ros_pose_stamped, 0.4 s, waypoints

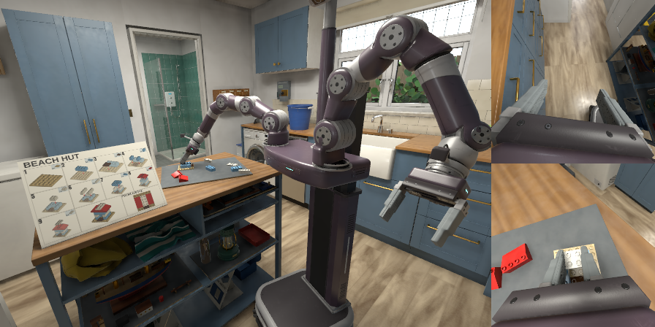R 450 -660 58, 63 -14 -76, -22 -98 0, 30. L 154 517 182, 67 3 -74, 1 -100 -3, 94. Base. Camera 623 759 464, -37 -88 -31, -91 40 -4
right_pose: {position: {x: 0.4499, y: -0.6595, z: 0.0579}, orientation: {x: 0.933, y: -0.101, z: 0.342, w: 0.039}}
right_gripper: {position: 0.0303}
left_pose: {position: {x: 0.1540, y: 0.5168, z: 0.1815}, orientation: {x: -0.933, y: 0.002, z: -0.359, w: 0.015}}
left_gripper: {position: 0.0940}
base: {forward: 0.0000, left: 0.0000, turn_left: 0.000}

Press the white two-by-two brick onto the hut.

right_pose: {position: {x: 0.4495, y: -0.6593, z: 0.0566}, orientation: {x: 0.934, y: -0.102, z: 0.342, w: 0.038}}
right_gripper: {position: 0.0433}
left_pose: {position: {x: 0.1560, y: 0.5143, z: 0.1828}, orientation: {x: -0.933, y: 0.002, z: -0.358, w: 0.016}}
